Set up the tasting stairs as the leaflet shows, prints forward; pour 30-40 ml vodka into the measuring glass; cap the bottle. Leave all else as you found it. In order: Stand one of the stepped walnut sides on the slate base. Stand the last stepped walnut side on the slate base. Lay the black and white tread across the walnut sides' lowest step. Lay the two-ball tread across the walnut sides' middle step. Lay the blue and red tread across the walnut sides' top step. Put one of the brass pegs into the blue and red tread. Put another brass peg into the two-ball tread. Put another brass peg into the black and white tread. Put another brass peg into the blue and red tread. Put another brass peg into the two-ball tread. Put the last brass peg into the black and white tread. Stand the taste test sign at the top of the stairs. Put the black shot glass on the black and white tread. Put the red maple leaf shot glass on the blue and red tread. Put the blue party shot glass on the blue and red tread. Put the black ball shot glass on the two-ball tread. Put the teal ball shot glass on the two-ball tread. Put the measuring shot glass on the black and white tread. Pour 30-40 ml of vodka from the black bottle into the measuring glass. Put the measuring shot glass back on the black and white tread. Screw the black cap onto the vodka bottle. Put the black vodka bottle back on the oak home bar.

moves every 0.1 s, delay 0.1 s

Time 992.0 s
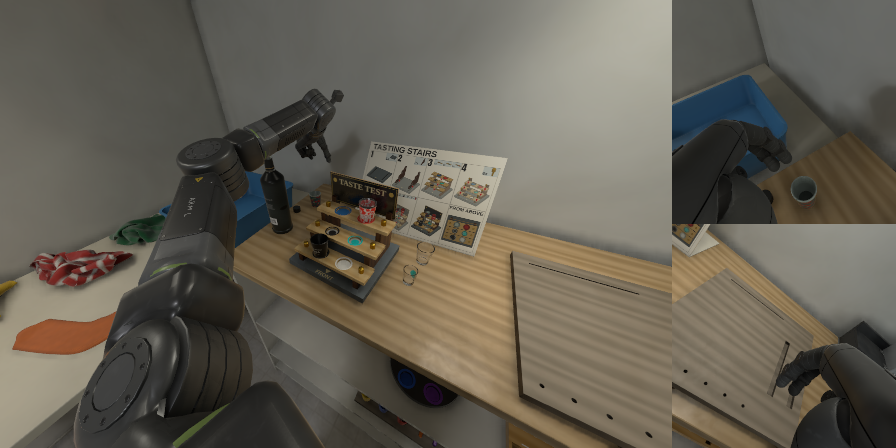C537 R621571241504600508550491586062t514509624i524585626m506585625r490540566l479539560e608550141 L481572441527591532577499436062t515492624i524415625m507415626r490459566l479461560e442541345 E546534

L485548524
L485547524
L486547523
L489544518
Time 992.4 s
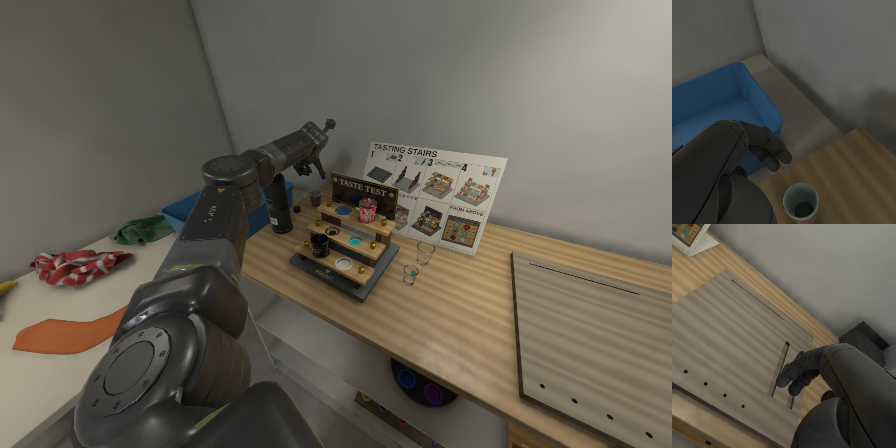C537 R621571241504600508550491586062t514509624i524585626m506585625r490540566l479539560e608550141 L474593452527591532577500437062t515492624i524415625m507415626r490459566l479461560e447550347 E546534

L493536512
L496521506
L499507501
hold
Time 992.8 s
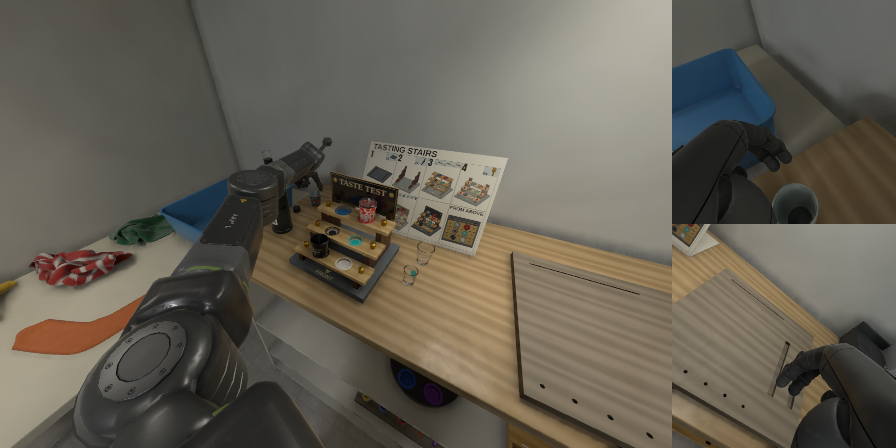C537 R621571241504600508550491586062t514509624i524585626m506585625r490540566l479539560e608550141 L471606456527591532577500436062t515492624i524415625m507415626r490459566l479461560e455558349 E546534

hold
hold
hold
L501507498e500501501
L501516497e499503500
